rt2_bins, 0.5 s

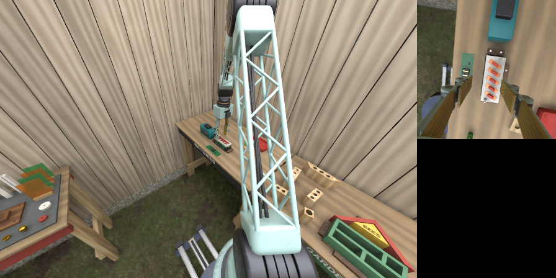R 680 -451 122, 0 1 -100, -1 -100 -1, 74. Base. Camera 49 157 740, 63 -48 -60, -61 -79 0

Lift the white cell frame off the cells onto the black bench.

0 128 116 117 128 128 128 148 128 128 128
